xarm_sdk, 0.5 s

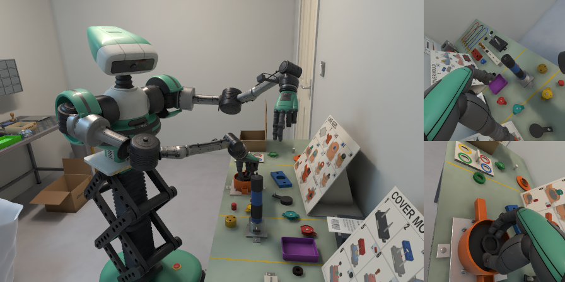R 435 263 58, -1 3 -100, -1 100 3, 36, tips 15 22 124, 24 73 125, 6 73 125, -10 42 56, -22 42 51. L 613 210 303, 0 1 -100, -30 95 1, 96, tips 15 12 123, 24 -106 124, 6 -106 125, -10 -40 66, -21 -39 60. Base. Camera 1037 -684 621, -60 73 -33, 78 62 -5
right.set_servo_cartesian([434.6, 263.2, 57.8, 178.3, -0.3, -179.5])
right.set_gripper_position(315)
right.move_thumb(15.2, 22.3, 124.2)
right.move_index(24.3, 73.0, 125.3)
right.move_middle(6.5, 72.9, 125.4)
right.move_ring(-9.8, 41.8, 56.1)
right.move_little(-22.0, 42.0, 50.5)
left.set_servo_cartesian([613.0, 210.1, 302.6, 179.4, 0.3, -162.3])
left.set_gripper_position(850)
left.move_thumb(15.0, 12.3, 123.0)
left.move_index(24.1, -105.9, 124.2)
left.move_middle(6.1, -106.3, 125.2)
left.move_ring(-9.9, -40.4, 66.1)
left.move_little(-21.1, -38.8, 59.9)
base.move(0.0, 0.0, 0.0)

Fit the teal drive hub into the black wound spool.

right.set_servo_cartesian([436.2, 257.1, 87.2, 178.3, -0.3, -180.3])
right.set_gripper_position(340)
right.move_thumb(15.2, 20.7, 124.2)
right.move_index(24.3, 72.9, 125.3)
right.move_middle(6.5, 73.7, 125.3)
right.move_ring(-9.8, 40.4, 63.6)
right.move_little(-21.5, 40.4, 55.3)
left.set_servo_cartesian([612.9, 210.0, 302.6, 179.4, 0.3, -162.3])
left.set_gripper_position(689)
left.move_thumb(15.0, -1.0, 124.1)
left.move_index(24.0, -91.7, 125.5)
left.move_middle(6.1, -91.5, 125.2)
left.move_little(-20.9, -38.7, 60.0)
base.move(0.0, 0.2, 0.0)
